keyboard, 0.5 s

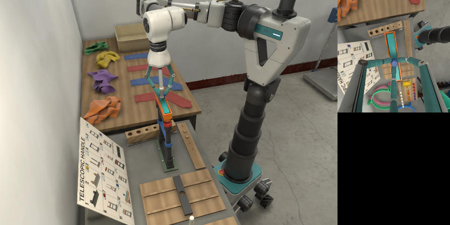R -38 568 774, 2 100 2, 91 -1 -42, 16, tips 0 -13 199, 14 8 199, -12 7 199. Base. Camera 951, -1 65 76, 100 2 0

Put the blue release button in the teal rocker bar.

> f9 x15
